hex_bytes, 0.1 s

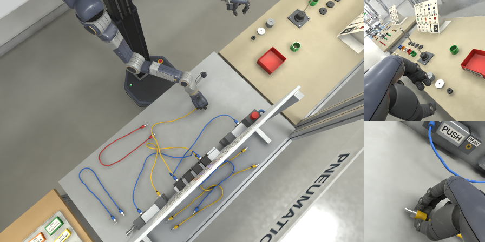R 130 1317 434, 13 99 6, 59 -3 -81, 11, tips 15 33 124, 24 58 126, 6 59 125, -10 41 65, -21 39 59. L 327 1061 887, 22 98 -3, -94 21 -27, 27, tips 15 -26 125, 23 -68 126, 6 -68 125, -10 -40 66, -21 -39 59. Base. Camera 2173, 0 97 24, 100 0 0

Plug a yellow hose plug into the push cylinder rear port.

7F280677D800800800FFF8008008008007EE8018008008008008008008028007EF800800800800800800B74800800800800800800800800800800800800800800800800800800
